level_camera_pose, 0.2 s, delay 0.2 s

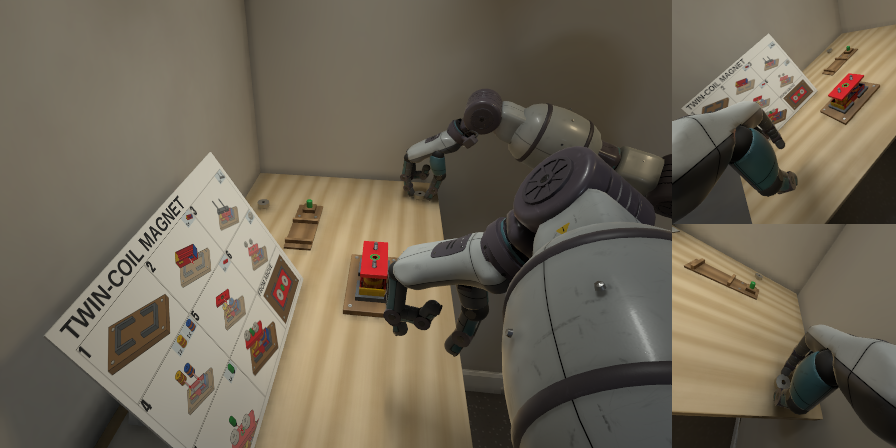R 220 549 1021, 0 100 0, -90 0 44, 11, tips 22 36 153, 23 81 155, 9 54 84. L 115 416 403, -1 100 0, 90 1 -43, 29, tips 22 -24 154, 22 -92 155, 9 -54 92. Base. Camera 570, 0 54 84, 100 0 0
R555637505500600500410500544011t500500500i500500500m500500500 L529604351499600500590501457029t500500500i500500500m500500500 B500500500

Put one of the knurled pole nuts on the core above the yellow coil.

R554631504500600500410500543000t501510498i501490498m500501496 Lm500499500
